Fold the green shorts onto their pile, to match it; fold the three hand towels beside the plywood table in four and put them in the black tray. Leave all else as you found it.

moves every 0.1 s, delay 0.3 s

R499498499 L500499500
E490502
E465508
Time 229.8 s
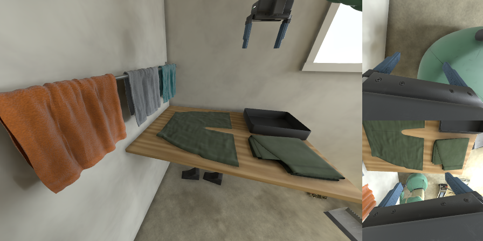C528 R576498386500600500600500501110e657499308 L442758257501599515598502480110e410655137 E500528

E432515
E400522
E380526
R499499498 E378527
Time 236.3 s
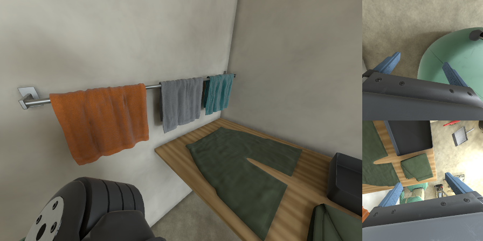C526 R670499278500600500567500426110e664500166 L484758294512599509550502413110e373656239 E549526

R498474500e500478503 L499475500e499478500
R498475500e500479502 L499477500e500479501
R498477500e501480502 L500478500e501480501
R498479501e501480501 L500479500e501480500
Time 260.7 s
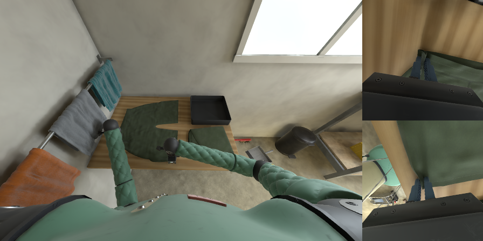C552 R489711325500600501499499600010e610668294 L382710357478598500500500600011e442690245 E500552

R501502500500500500497
hold
hold
L499501500
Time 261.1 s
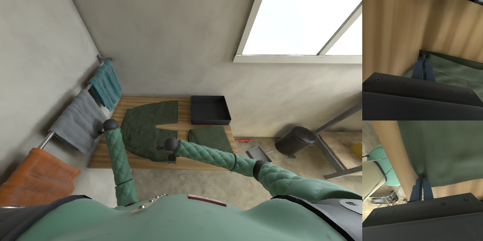C552 R489711325499600501499499600006e610668294 L382710357478598500499500600005e443690246 E500552

R501501500
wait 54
R501495501 L500497501
R501487503501500499500 L500494502501501501500
R501482504502500499500 L499491502
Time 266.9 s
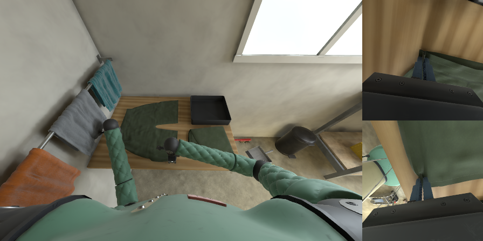C552 R489711325499600500499500600006e610668294 L382710357478598500499500600005e443690246 E500552

R501479503502500500495 L499489501502500500500
R500478503502501500500 L500487502
R501476505502501500500 L501486502502500500500
R501475506503500500500 L500486503
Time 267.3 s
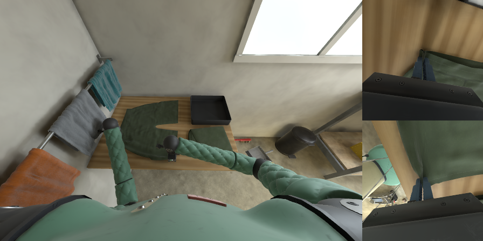C552 R489704326500600503499497600005e610667296 L382707358478598501500499600005e443690246 E500552

R501475508 L500487504502500500500
R500474509503500500500 L500486505
R500474510503500500500 L500485506502500501500
R501474511503500499500e498488519 L500485507502500501500
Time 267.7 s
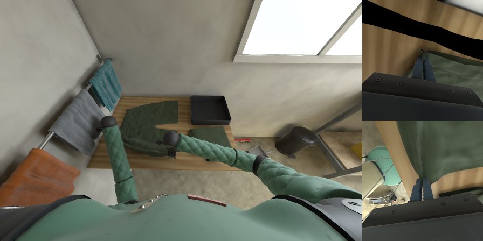C552 R489695329499600506500494600005e610665299 L382702359478598503500497600005e442690248 E500552

R501473513503500499500e503477532 L500485507502501500500
R501473515503500500500e507465543 L500485508502501500500
R501473518502500500500e509459547 L500485509502500500500
R502472521502500500500e507459542 L501485511
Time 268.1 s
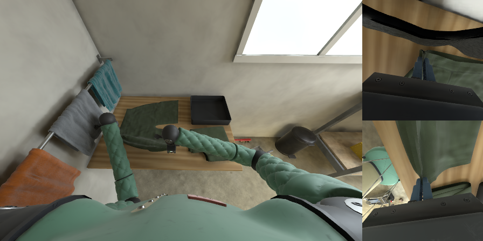C552 R489685334500600510500490600004e608662305 L382697362478597506500494600005e442690251 E500552

R502472523502500500500e506460538 L500485512502500500500
R501472525503500500500e505462534 L500485514
R501474527503500500500e502471525 L500485515502500500500
R502475530502500500500 L500485516502500501500
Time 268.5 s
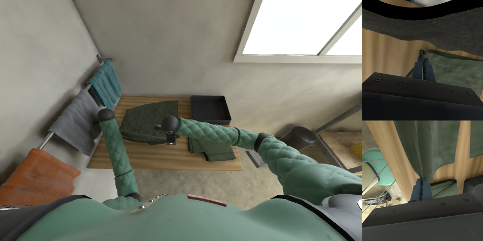C552 R489672343500599514500486599004e612642326 L382690367478597509500491600005e441688257 E500552

R502476533502500500500 L500486517502500501500e493495520
R501477534502500500500 L501487519502500500500
R501479537503500500500 L501488520
R502481539 L501489522
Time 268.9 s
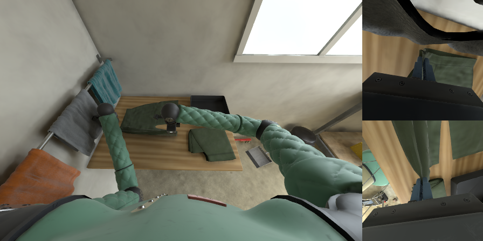C552 R489662356500599517500483599004e612632335 L382685374477597511500489599005e439687264 E500552

R502483540502500500500 L500491522501501500500
R502485542502500500500 L500490523
R502488542 L500492522501500501500
R502491542 L501493523
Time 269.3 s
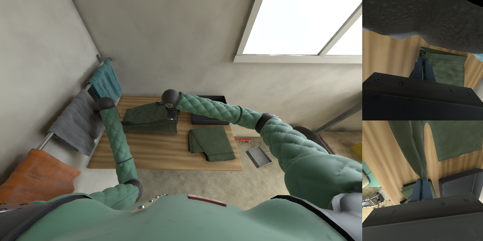C552 R489654373500598519500481598004e610625340 L382681383478597512501488599005e438684273 E500552

R502492544 L501495524501500500500
R501495544 L500497524
R501499543 L500498523e494490522
R502501543 L500499523e493490521
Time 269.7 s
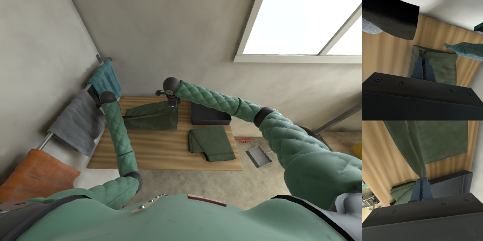C552 R490651389500598520500480598004e609621343 L382679392478597513501487599005e437682279 E500552

R502503544 L500499524
R502506542500500500500 L501501523500500500500
R502508540 L501502522
R503511540499500500500 L501504521499500501500
